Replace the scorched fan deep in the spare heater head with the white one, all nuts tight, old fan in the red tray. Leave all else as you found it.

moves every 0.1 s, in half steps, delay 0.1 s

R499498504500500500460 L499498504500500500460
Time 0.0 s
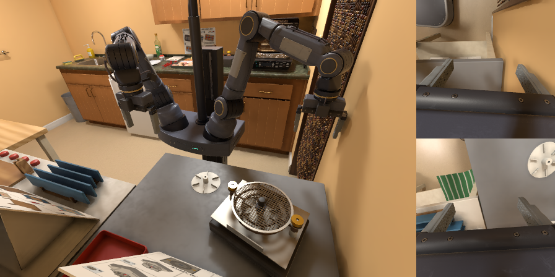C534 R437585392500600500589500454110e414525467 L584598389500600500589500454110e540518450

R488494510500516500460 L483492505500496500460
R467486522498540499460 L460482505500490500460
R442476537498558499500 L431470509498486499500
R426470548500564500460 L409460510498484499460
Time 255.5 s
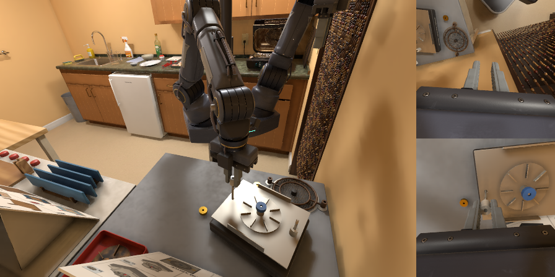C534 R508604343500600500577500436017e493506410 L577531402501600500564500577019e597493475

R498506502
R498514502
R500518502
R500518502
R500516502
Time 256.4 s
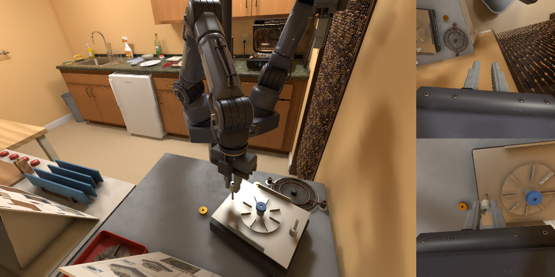C534 R508610343500600500577500436017e494508407 L577531402500600500564500577019e597493475

R500512502
R500528502
R498540502
R498540502
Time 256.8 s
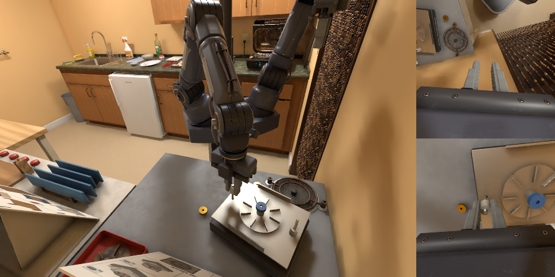C534 R508614343500600500577500436017e495509406 L577531402500600500564500577019e597493475

R498534502
R500522502
R500510502
hold
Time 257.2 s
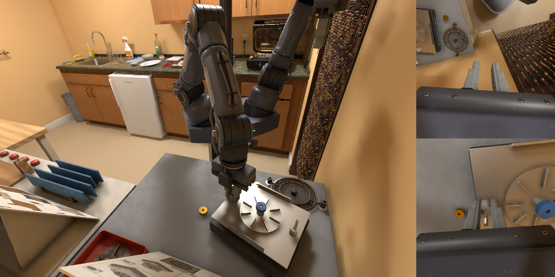C534 R508620343500600500577500436017e496512403 L577531402500600500564500577019e597493475

R498500502
hold
R498500502500500500521
hold
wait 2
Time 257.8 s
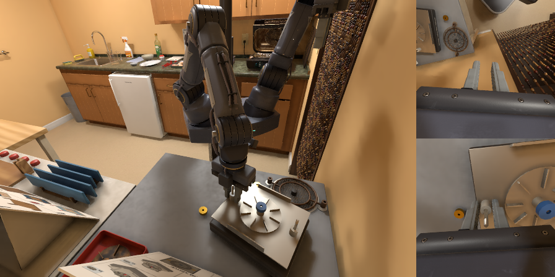C534 R508620343500600500577500436030e496512403 L577531402500600500564500577019e597493475

hold
hold
R500494500
R500474502
R500450502e501482522
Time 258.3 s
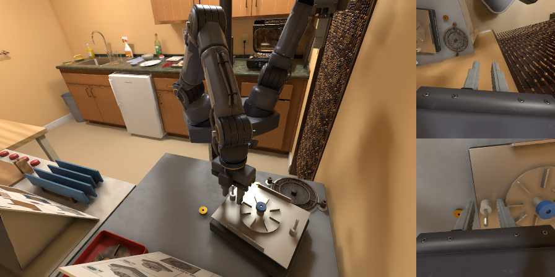C534 R508620343500600500577500436038e496512403 L577531402500600500564500577019e597493475

R505424507
R516412516
R542436535
R569474556
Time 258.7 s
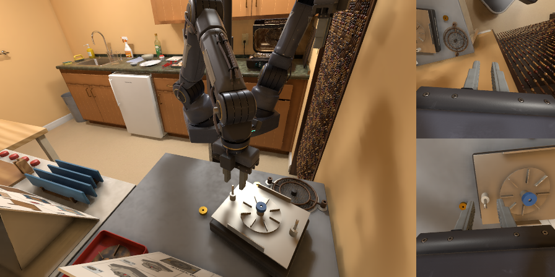C534 R510604345501600499577499436038e495506410 L577531402501600500564500577019e597493475

R582512567
R580532567500498502500
R576546562
R573554560
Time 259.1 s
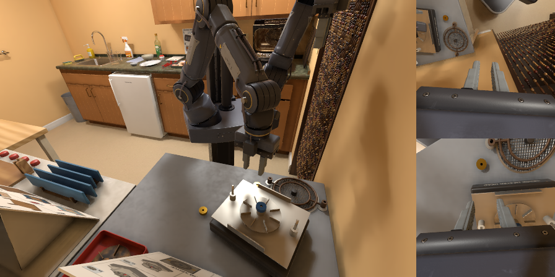C534 R527607358499600500577500436038e501504418 L577531402500600500564500577019e597493475

R571562558
R565564553500498498500
R551554542
R536540532
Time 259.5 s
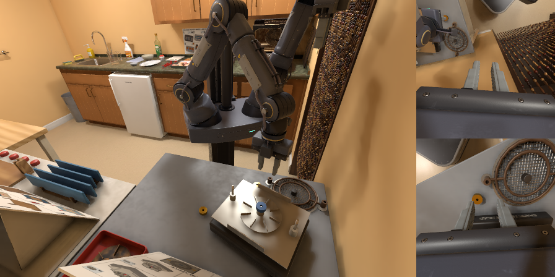C534 R541620369500600500578500437038e512508420 L577531402500600500564500577019e597493475

R520520518
R505506507
hold
hold
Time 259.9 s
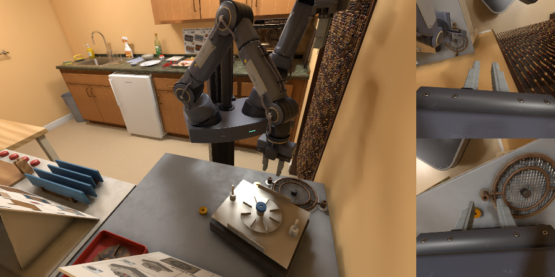C534 R545624372500600500578500437038e517511421 L577531402500600500564500577019e597493475

hold
hold
R498514502
R498532502
R498542502
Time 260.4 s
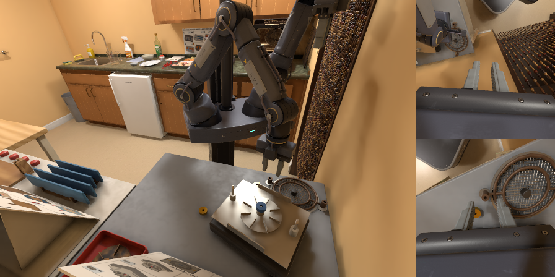C534 R545625372500600500578500437038e517511420 L577531402500600500564500577019e597493475

R498542500
R498534502
R498524502
hold
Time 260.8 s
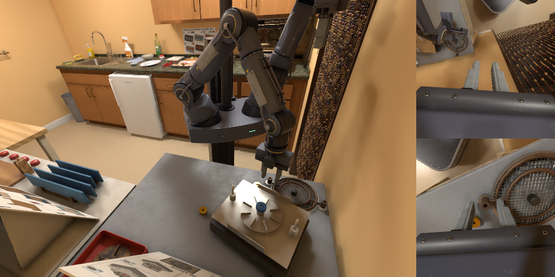C534 R545634372500600500578500437038e520516417 L577531402500600500564500577019e597493475

R498502500
hold
R498498500500498500462
hold
R498498502500500500500
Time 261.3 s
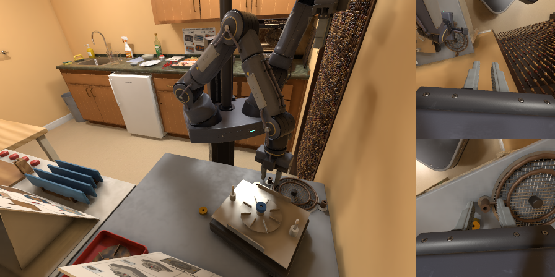C534 R545636372500600500578500437038e520517416 L577531402500600500564500577019e597493475

hold
hold
hold
hold
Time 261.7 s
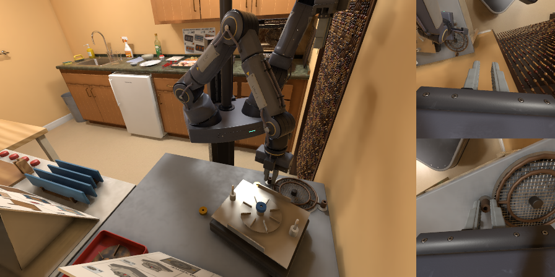C534 R545636372500600500578500437016e520517416 L577531402500600500564500577019e597493475

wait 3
R498478500
R498452500
R500422500
R498402502
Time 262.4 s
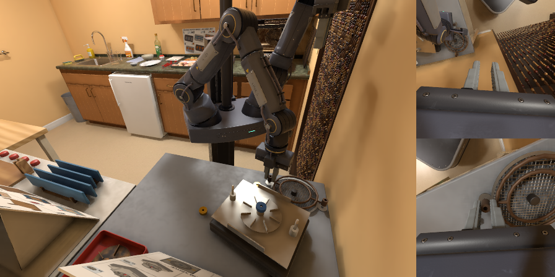C534 R545631372500600500578500437016e519514418 L577531402500600500564500577019e597493475

R489398493
R476402483
R456418467
R438434455500502500500
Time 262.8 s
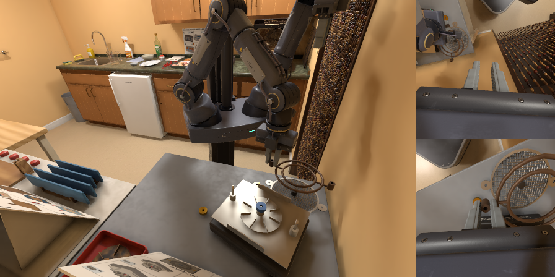C534 R543611370500600500578500438016e510505424 L577531402500600500564500577019e597493475

R427452444
R420462439
R418476439498502498500
R416484437e470506469
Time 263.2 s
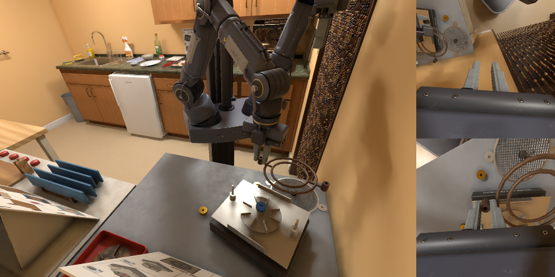C534 R529600359500600501578501437016e501502421 L577531402500600500564500577019e597493475

R416490437
R425496442500502500500
R443512456
R469526477
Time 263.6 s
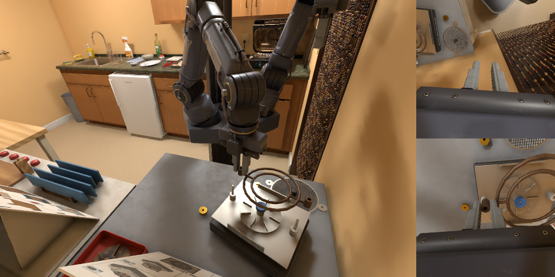C534 R512598346500600500577500436016e494504414 L577531402500600500564500577019e597493475

R489518493
R498504500
R500498502
hold
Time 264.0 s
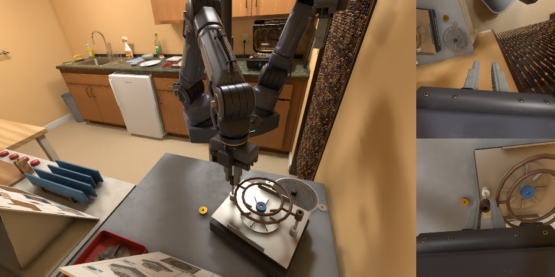C534 R508602343500600501577500436016e494506410 L577531402500600500564500577019e597493475

hold
R500506502498500498500
R500514502
R500520502
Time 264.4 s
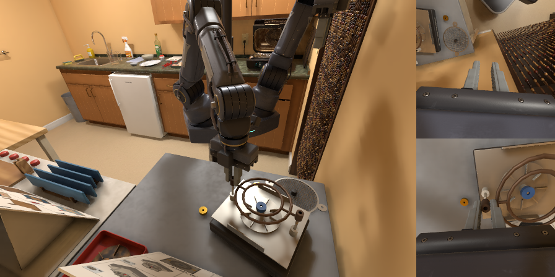C534 R508603343500600500577500436016e494506410 L577531402500600500564500577019e597493475

R500518502
R498518502
R498514502
R498508502
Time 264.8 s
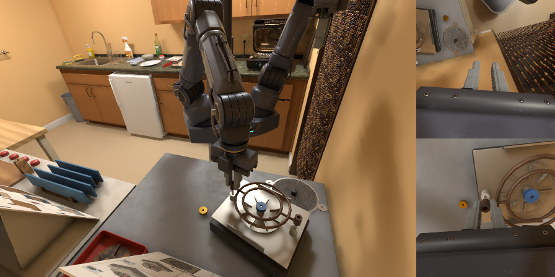C534 R508607343500600500577500436016e495507409 L577531402500600500564500577019e597493475

hold
R500498502
hold
R500500500
R500510500
R500520502
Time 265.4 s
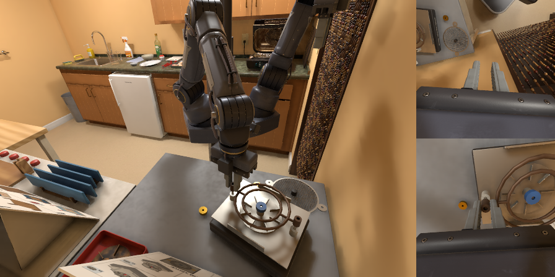C534 R508608343500600500577500436016e495508408 L577531402500600500564500577019e597493475

R498522502
R498516502
R498508502
hold
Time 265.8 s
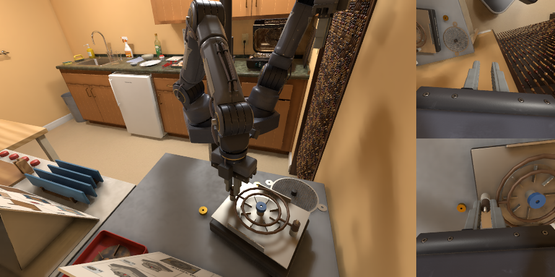C534 R508613343500600500577500436016e496509406 L577531402500600500564500577019e597493475

hold
hold
R500500502500500500510
R500500502500500500509
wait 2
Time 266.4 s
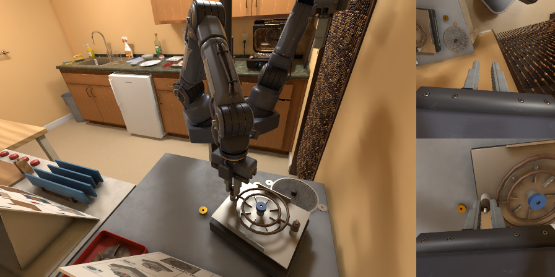C534 R508613343500600500577500436017e496510406 L577531402500600500564500577019e597493475

hold
hold
R498490502
R498474502
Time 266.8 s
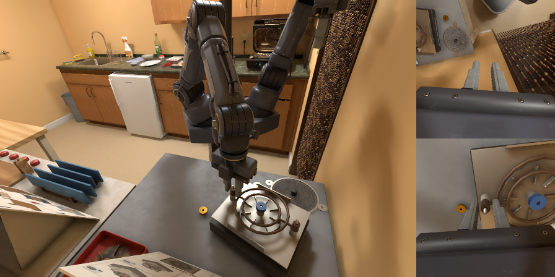C534 R508613343500600500577500436025e496510406 L577531402500600500564500577019e597493475

R502458502500500500514
R509450505
R534456512
R567470520
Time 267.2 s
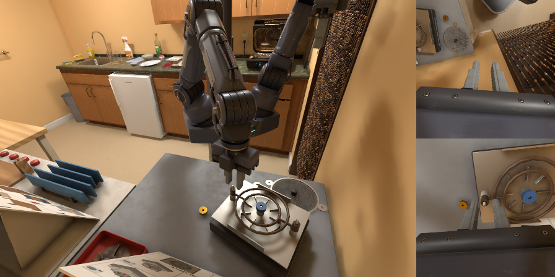C534 R509605343500600500576500436026e495507409 L577531402501600500564500577019e597493475

R594488527
R602500530
R602512532
R598520531
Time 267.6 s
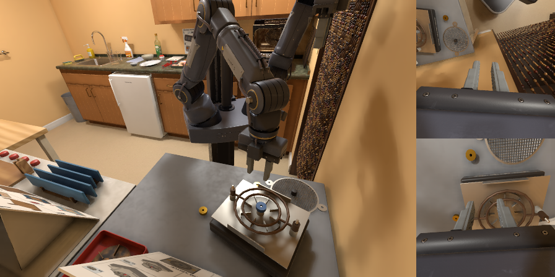C534 R529603348500600500577500436039e502507413 L577531402501600500564500577019e597493475

R594536529
R586552526
R579564525
R575572523
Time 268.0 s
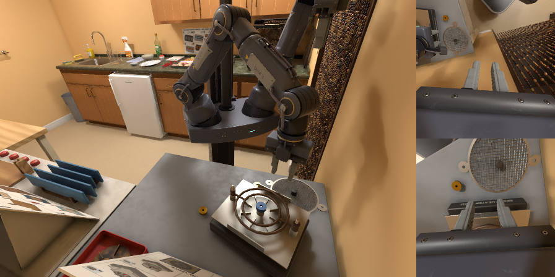C534 R548612354500600500576500436039e514513414 L577531402501600500564500577019e597493475

R565568519
R546554517
R527532511
R511512505
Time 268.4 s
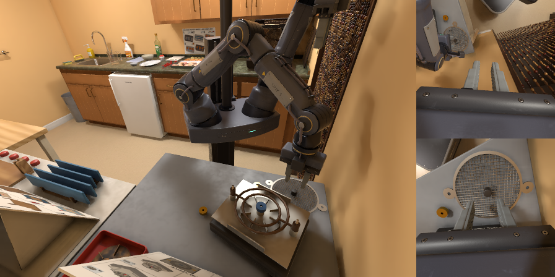C534 R561625358500600500577500436039e524523413 L577531402500600500564500577019e597493475

hold
R498498502
R498498502
R498506502
R498522500
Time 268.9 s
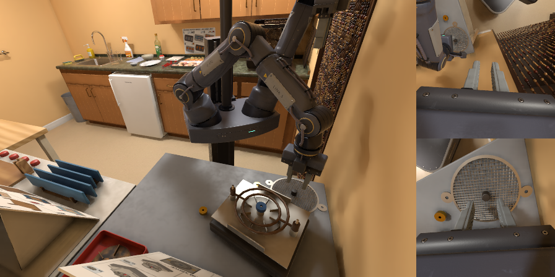C534 R562626358500600500577500436039e525524413 L577531402500600500564500577019e597493475

R498538500
R500544500
R498540500
R498528500
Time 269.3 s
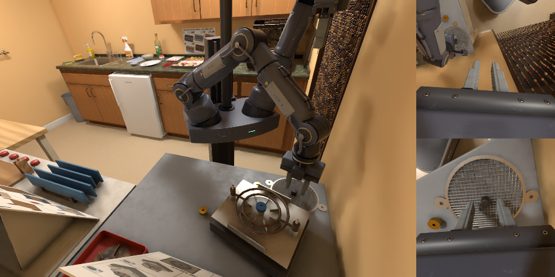C534 R562634358500600500577500436039e527528411 L577531402500600500564500577019e597493475

R498516500
hold
hold
R498498502500502500462
hold
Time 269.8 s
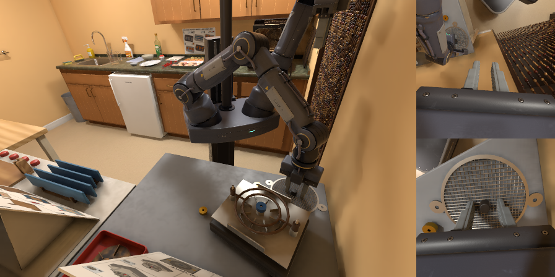C534 R562637358500600500577500436039e528530410 L577531402500600500564500577019e597493475

hold
hold
hold
hold
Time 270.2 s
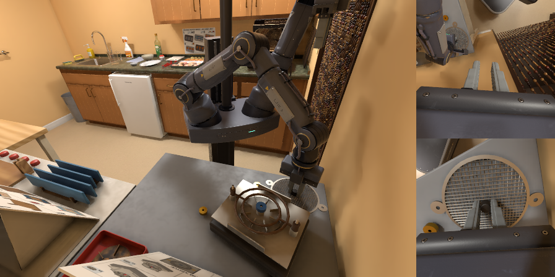C534 R562637358500600500576500435017e528530410 L577531402500600500564500577019e597493475

hold
hold
R496474502e501488510
R496448502
R498416502
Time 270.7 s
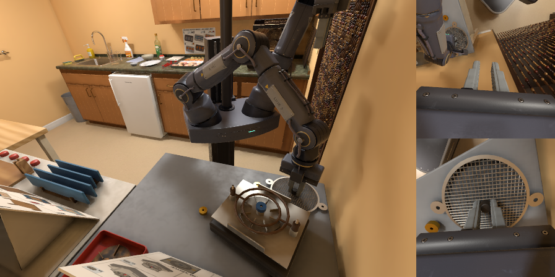C534 R562634358500600500576500435017e528529410 L577531402500600500564500577019e597493475

R498398502
R498384500
R492390497
R469410477
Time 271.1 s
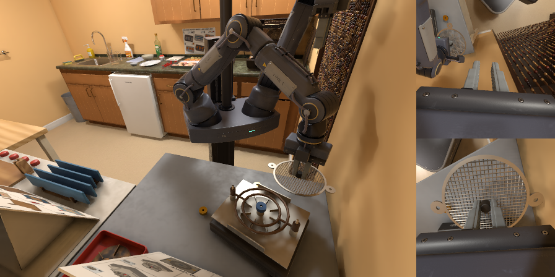C534 R562613358500600500576500435017e523520416 L577531402500600500564500577019e597493475

R443432456
R421460441500500500500
R414478438
R409486432
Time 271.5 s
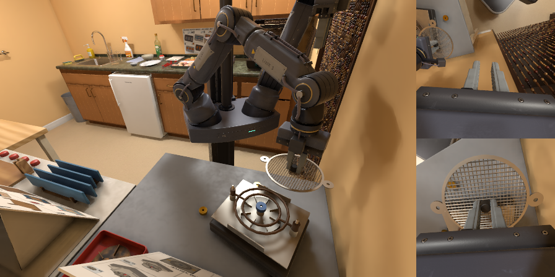C534 R549601348500600500576500435017e515514414 L577531402500600500564500577019e597493475

R412488434
R412492434
R416498437
R436514453
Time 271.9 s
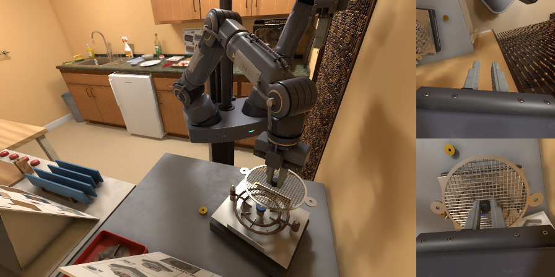C534 R531599334500600500576500435017e507515405 L577531402500600500564500577019e597493475

R465526474
R487520491
R496508500
hold
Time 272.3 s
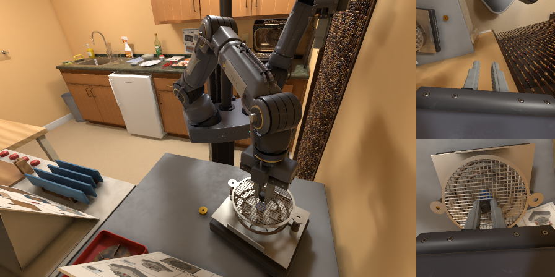C534 R525603328500600500576500435017e503519400 L577531402500600500564500577019e597493475

hold
R500502502
R500508502
R498514502
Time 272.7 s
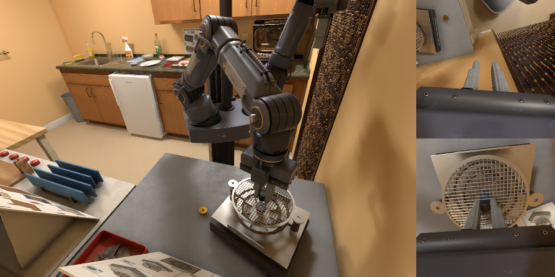C534 R525604329500600500576500435017e503519400 L577531402500600500564500577019e597493475

R498514502
R498514502
R500512502
R498508500
